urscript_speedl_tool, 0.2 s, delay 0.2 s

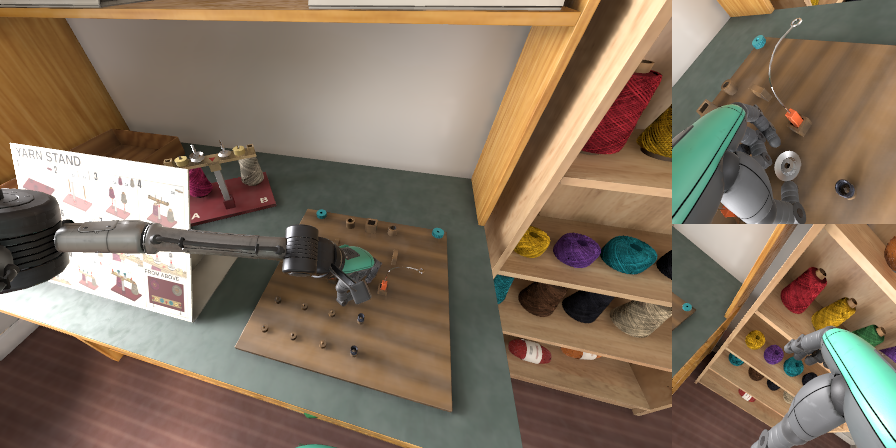R 428 73 139, -1 100 0, 21 0 98, 96, tips 15 -12 123, 21 106 124, 4 106 125, -13 107 122, -28 104 102. L 39 494 307, 6 100 -6, -71 0 -70, 25, tips 16 -19 107, 16 -75 108, 6 -44 74, -10 -41 66, -21 -40 59. Base. Head 12 39. Camera 509, -1 70 72, 100 2 0

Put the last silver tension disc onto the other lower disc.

speedl(in_tool([0.000, 0.000, 0.000, 0.00, 0.00, 0.00]), a=5) # right
rq_move(0) # right
set_thumb([0.000, 0.000, 0.000]) # right
set_index([0.000, 0.000, 0.000]) # right
set_middle([0.000, 0.000, 0.000]) # right
set_ring([0.000, 0.000, 0.000]) # right
set_little([0.000, 0.000, 0.000]) # right
speedl(in_tool([0.000, 0.000, 0.000, 0.00, 0.00, 0.00]), a=5) # left
rq_move(194) # left
set_thumb([0.000, -0.013, 0.000]) # left
set_index([0.000, 0.016, 0.000]) # left
set_middle([0.000, 0.000, 0.000]) # left
set_ring([0.000, 0.000, 0.000]) # left
set_little([0.000, 0.000, 0.000]) # left
set_base([0.000, 0.000, 0.00])
set_head([0.00, 0.00])
